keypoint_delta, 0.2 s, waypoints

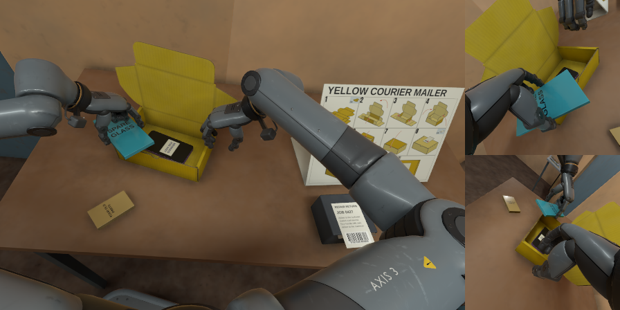R 28 514 417, 0 100 0, -97 0 23, 37, tips 17 20 123, 26 73 125, 6 74 125, -15 73 121. L -234 530 451, 2 100 -3, -65 -1 -76, 51, tips 16 -3 124, 28 -96 126, 6 -45 63, -14 -43 56. Base. Camera 654, 9 80 60, 99 -11 0

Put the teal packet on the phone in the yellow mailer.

R500500500496501501505500499t500500500i500500500r500499500 L547498512518501510477500502t501488501i500509502m500500500r500500500 B500500500
